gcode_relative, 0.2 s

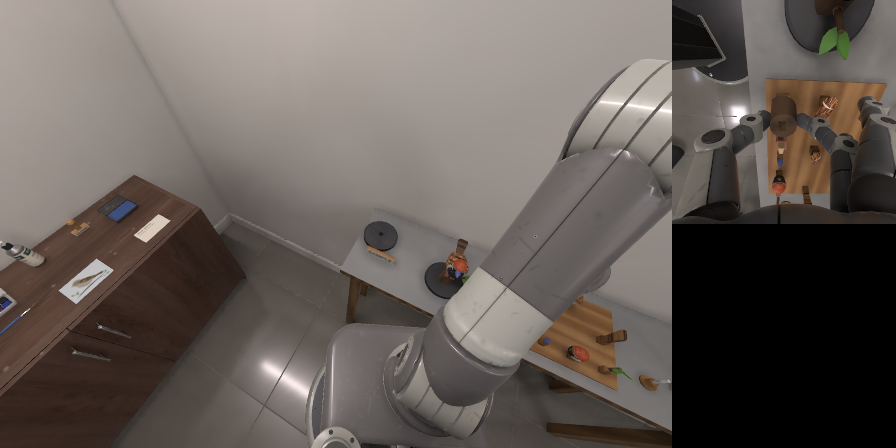R 283 -308 958, 2 0 -100, 91 -41 2, 31, tips 0 -28 175, 30 103 173, 0 26 178, -30 95 176. Base. Camera 12 161 1719, 57 4 -82, 7 -100 0

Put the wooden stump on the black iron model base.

G91 G1 X4.4 Y15.3 Z21.6 A2.1 B2.8 C-0.7 S16.4
